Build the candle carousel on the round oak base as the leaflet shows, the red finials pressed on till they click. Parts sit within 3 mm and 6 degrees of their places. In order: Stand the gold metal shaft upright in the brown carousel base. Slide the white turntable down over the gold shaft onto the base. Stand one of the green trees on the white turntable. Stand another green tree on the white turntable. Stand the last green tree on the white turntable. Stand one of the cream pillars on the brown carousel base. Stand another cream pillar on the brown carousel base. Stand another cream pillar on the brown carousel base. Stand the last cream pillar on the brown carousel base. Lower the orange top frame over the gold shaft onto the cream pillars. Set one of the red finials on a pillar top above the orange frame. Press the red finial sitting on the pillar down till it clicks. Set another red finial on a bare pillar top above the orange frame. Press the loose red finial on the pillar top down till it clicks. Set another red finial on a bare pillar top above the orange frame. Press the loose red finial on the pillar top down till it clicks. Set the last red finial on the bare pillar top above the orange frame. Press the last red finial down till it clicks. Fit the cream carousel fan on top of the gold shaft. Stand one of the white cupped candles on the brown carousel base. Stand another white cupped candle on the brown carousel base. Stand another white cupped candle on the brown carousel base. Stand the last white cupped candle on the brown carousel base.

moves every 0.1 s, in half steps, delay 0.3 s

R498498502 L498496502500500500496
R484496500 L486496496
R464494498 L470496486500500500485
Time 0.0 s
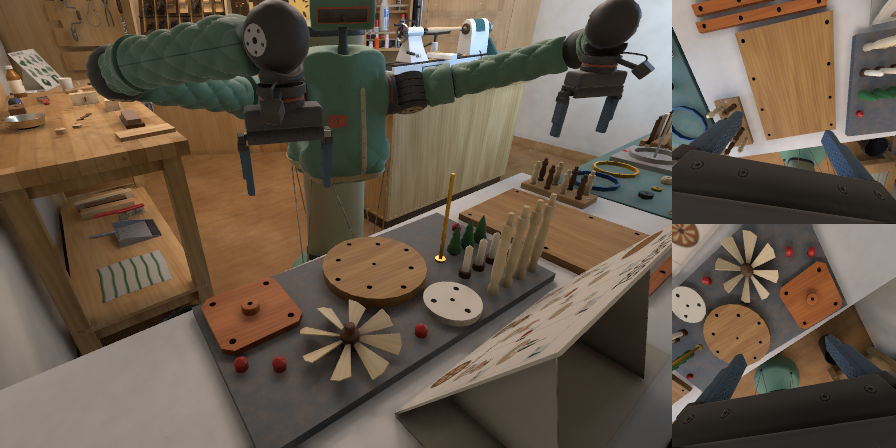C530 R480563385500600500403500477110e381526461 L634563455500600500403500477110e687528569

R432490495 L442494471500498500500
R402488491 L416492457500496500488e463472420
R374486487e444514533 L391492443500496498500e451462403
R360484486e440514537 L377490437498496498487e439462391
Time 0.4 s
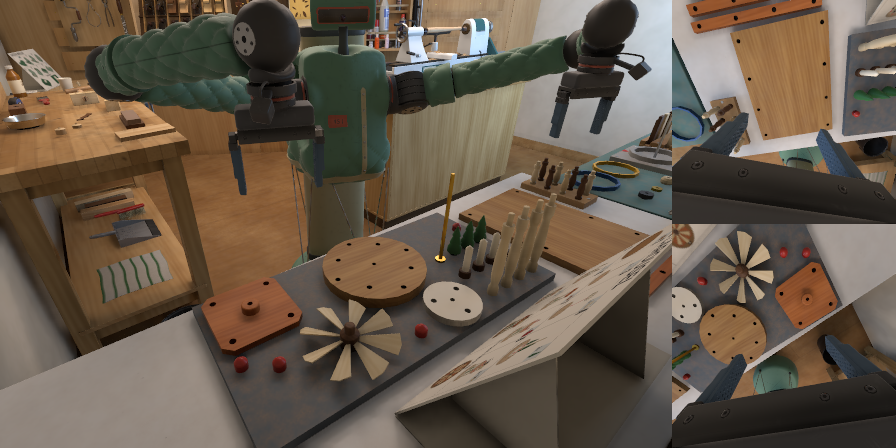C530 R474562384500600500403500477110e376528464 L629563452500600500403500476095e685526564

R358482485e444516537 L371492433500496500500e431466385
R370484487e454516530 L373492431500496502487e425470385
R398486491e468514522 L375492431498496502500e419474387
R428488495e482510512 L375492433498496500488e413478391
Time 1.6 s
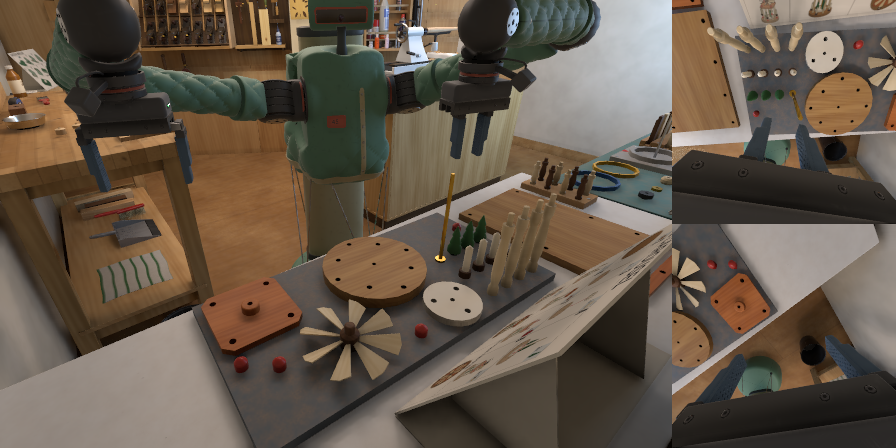C530 R427558378500600500403500477110e355532479 L556560412500600500405501468035e640509508

L502508502
L502502504
hold
hold
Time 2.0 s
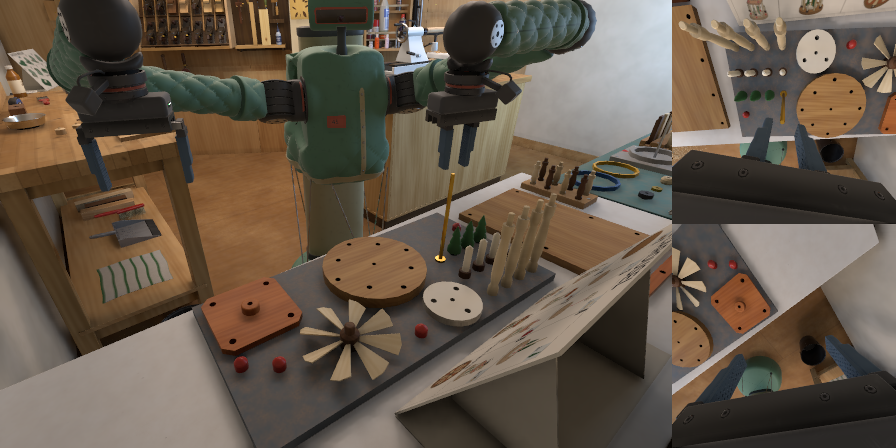C530 R427557378500600500403500477110e355532479 L553564410501600500406501467032e638511506

hold
hold
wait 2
R504494506 L502494506
R504492506 L504494506
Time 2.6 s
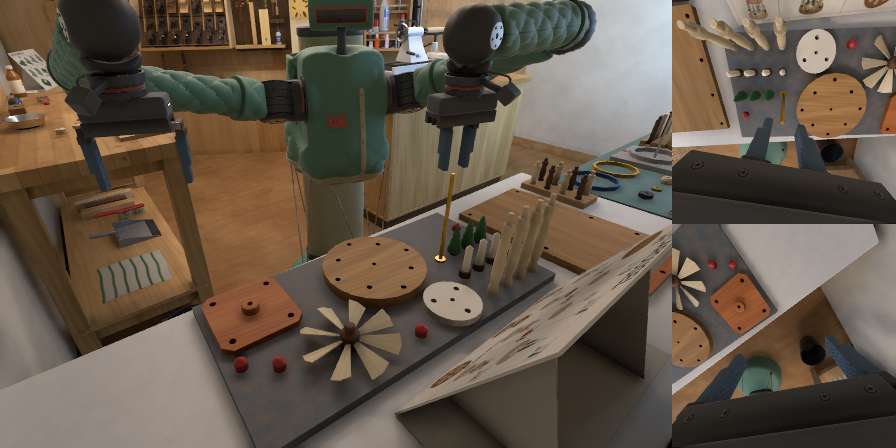C530 R427557378500600500403500477110e355532479 L553564411501600500406501467032e638511506

hold
hold
hold
L502510502
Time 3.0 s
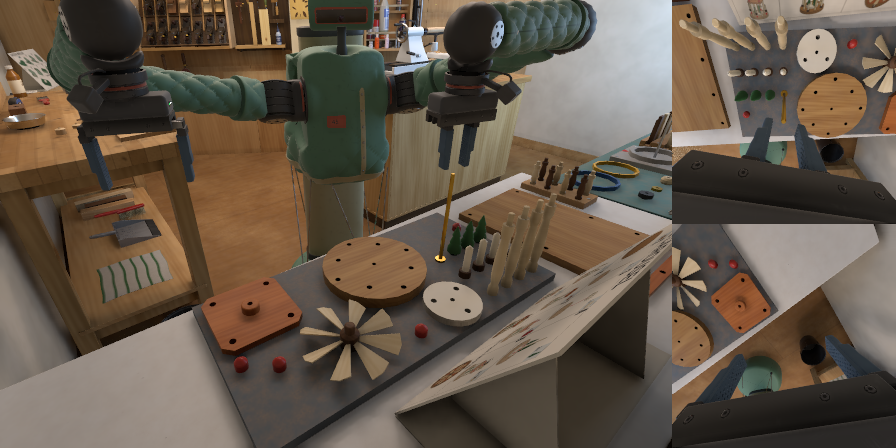C530 R427557379500600500403500477110e355532479 L554564411501600500406501467032e638511506

L502526504
L504544504498502502500e500524486
L504550504
L502544504
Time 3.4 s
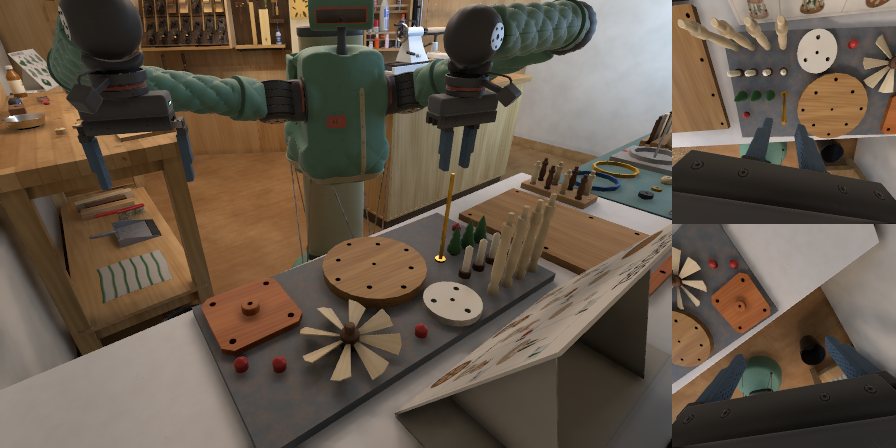C530 R427557379500600500403500477110e355532479 L554567411501600500406501467032e639512505

L500530504
L500518502
L500512502
hold
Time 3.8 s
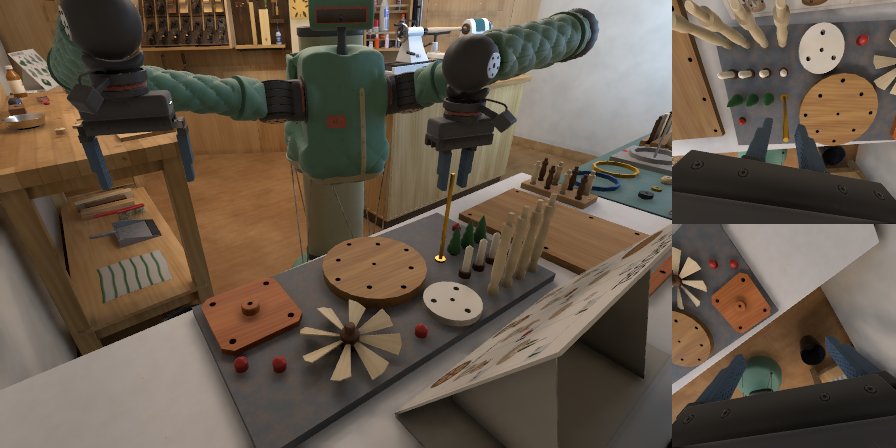C530 R427557379500600500403500477110e355532479 L554576411500600499405500467032e641515505

L502498504
L502496504500500500468
hold
hold
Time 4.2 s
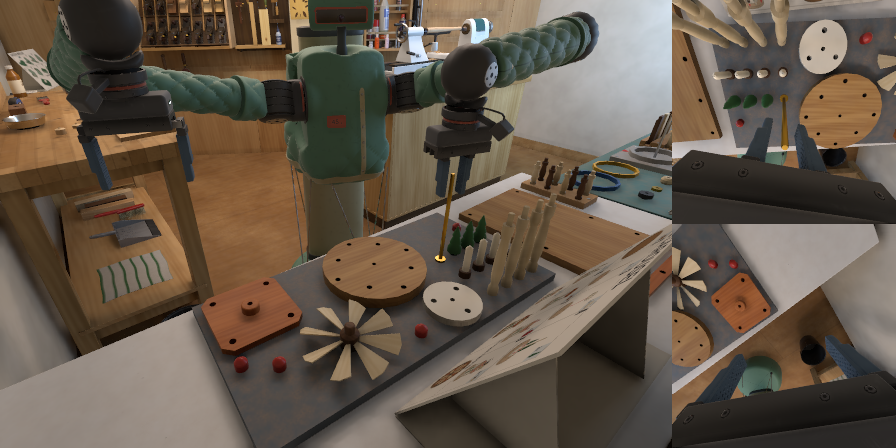C530 R427557379500600500403500477110e355532479 L554578411500600499405500467032e641516505

hold
hold
hold
hold
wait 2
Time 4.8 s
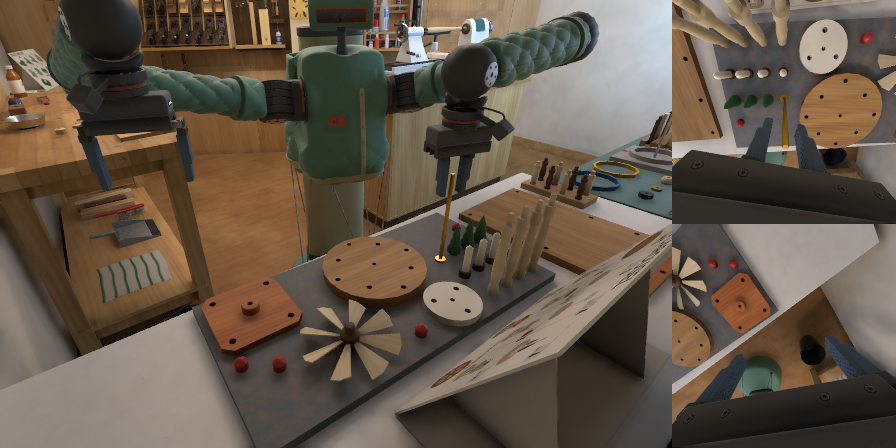C530 R427557379500600500403500477110e355532479 L554578411500600500405500467018e641516505

hold
L502478502
L498456502
L486440500e474482488
L470436494e458476480
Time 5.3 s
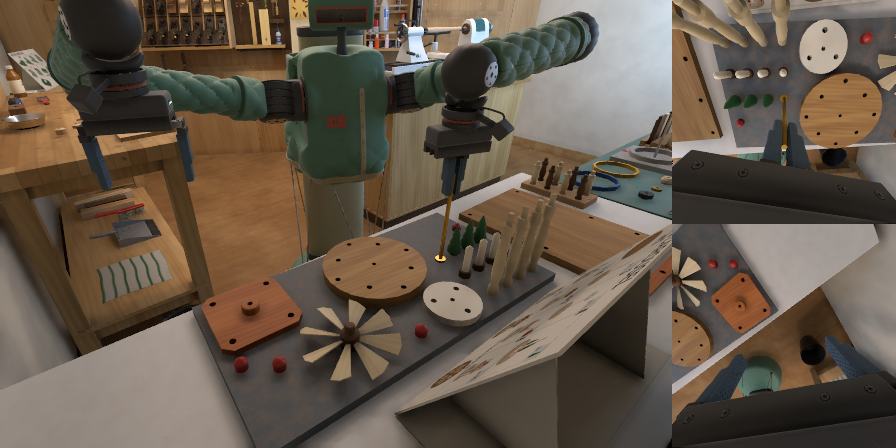C530 R427557379500600500403500477110e355532479 L554578411500600500405500467008e641516505

L442446485e436482463
L414458477e417490449
L388470469e395494437
L384476467500500500500e387498437
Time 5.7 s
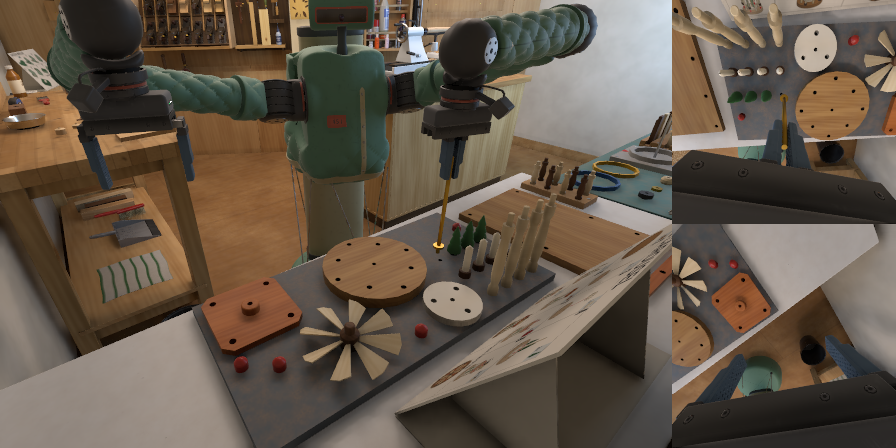C530 R427557379500600500403500477110e354532479 L550566410500600500405500467008e634510503

L394484473e395504443
L420494481e418510455
L456512490
L482524498
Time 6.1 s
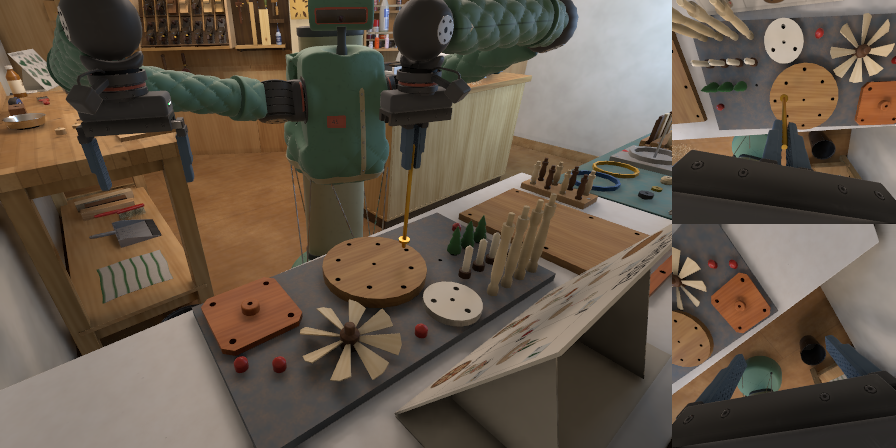C530 R427557378500600500403500477110e355532479 L526561403500600501405500467008e614507493

L498524500
L500516502
L500506504
L500500504
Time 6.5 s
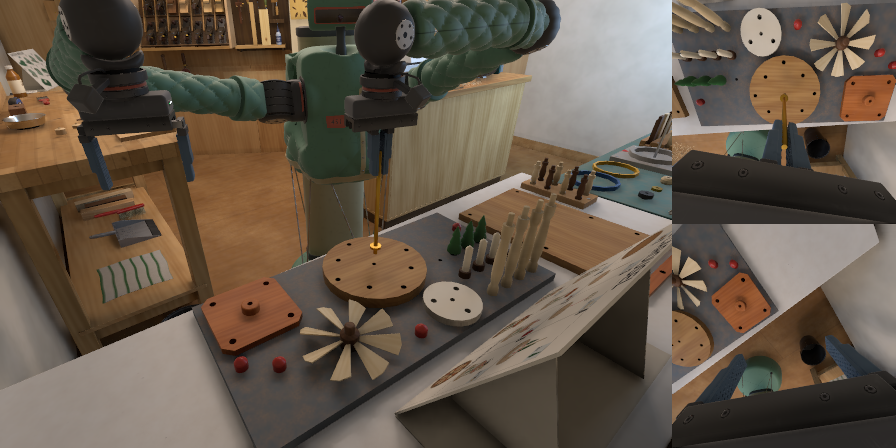C530 R427557379500600500403500477110e355531478 L517564401500600500405500467008e609510489

hold
hold
hold
L504502502
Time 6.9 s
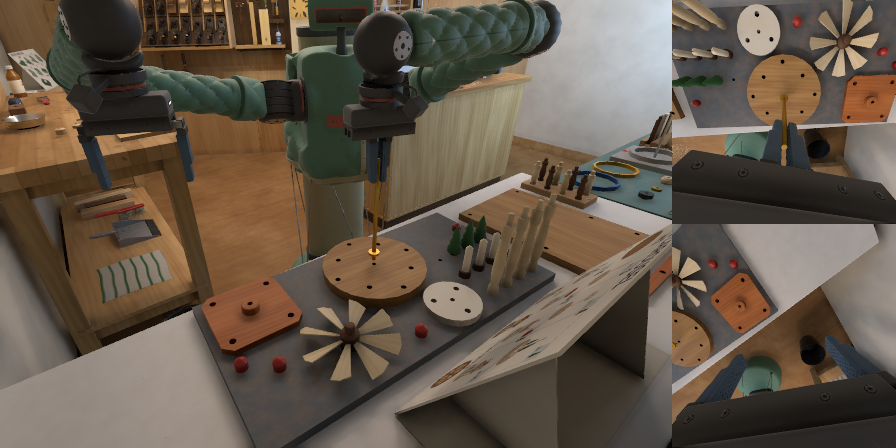C530 R427557379500600500403500477110e355532479 L517566401500600500405500467008e609510489

L502508502
L502508502
L502506504
L502504504
L502504504
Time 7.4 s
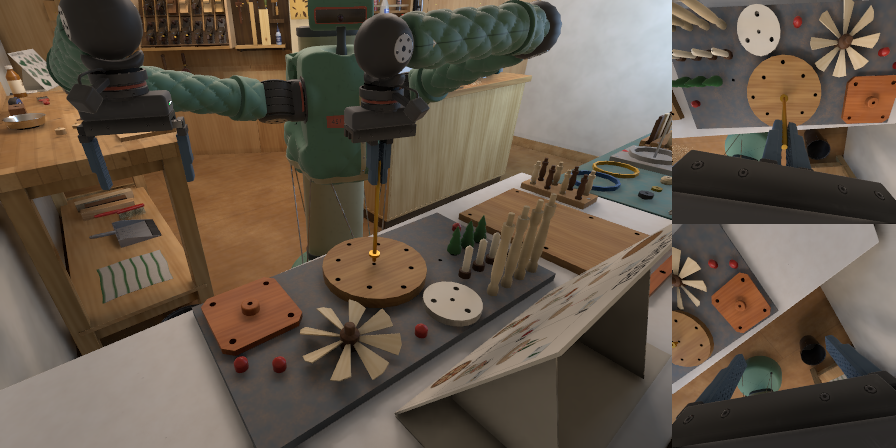C530 R427557379500600500403500477110e355532479 L517568401500600500405500467008e610511489

L502502502
L502502502
hold
hold
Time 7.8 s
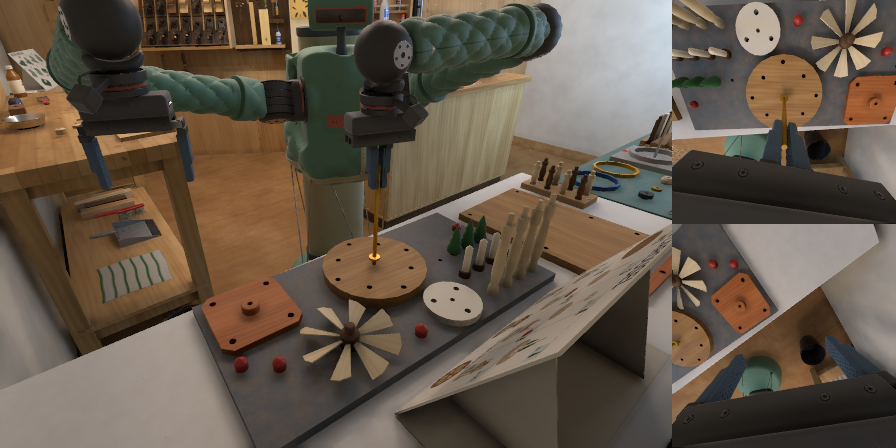C530 R427557379500600500403500477110e355532479 L517570401500600500405500467008e610512489

hold
hold
L502506504
L502514502500500500526
L502512502
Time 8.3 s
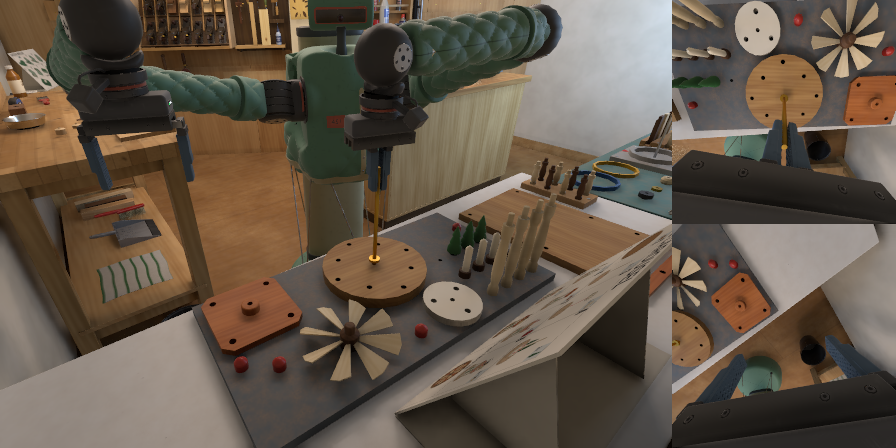C530 R427557379500600500403500477110e355532479 L517570401500600500405500467008e610512488

Le482508488
hold
hold
hold
